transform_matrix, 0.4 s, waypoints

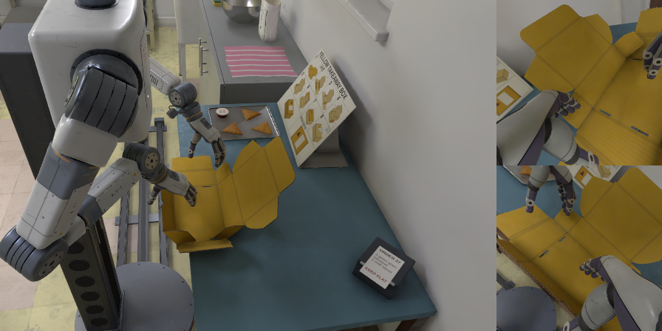R 163 4 878, -18 5 -98, 96 23 -16, 96, tips 15 -12 123, 21 106 124, 4 106 125, -13 107 122, -27 101 104. L 277 188 869, -11 -21 -97, -87 50 -1, 84, tips 15 3 125, 21 -97 125, 4 -96 125, -13 -97 121, -27 -96 107. Base. Camera 196 -827 1761, 17 73 -67, 99 -15 8
right matrix: -0.213 0.961 -0.178 0.163 0.973 0.225 0.052 0.004 0.090 -0.162 -0.983 0.878; gripper: 0.096; thumb: 0.015 -0.012 0.123; index: 0.021 0.106 0.124; middle: 0.004 0.106 0.125; ring: -0.013 0.107 0.122; little: -0.027 0.101 0.104
left matrix: -0.488 -0.866 -0.106 0.277 -0.841 0.499 -0.209 0.188 0.234 -0.013 -0.972 0.869; gripper: 0.084; thumb: 0.015 0.003 0.125; index: 0.021 -0.097 0.125; middle: 0.004 -0.096 0.125; ring: -0.013 -0.097 0.121; little: -0.027 -0.096 0.107
base: 0.000 0.000 0.000

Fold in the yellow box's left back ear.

right matrix: -0.251 0.956 -0.150 0.165 0.968 0.248 -0.039 0.007 0.000 -0.155 -0.988 0.831; thumb: 0.016 -0.012 0.123; index: 0.021 0.105 0.124; ring: -0.013 0.106 0.122; little: -0.028 0.104 0.102
left matrix: -0.226 -0.973 -0.050 0.291 -0.933 0.231 -0.276 0.214 0.280 -0.015 -0.960 0.866; little: -0.028 -0.098 0.106
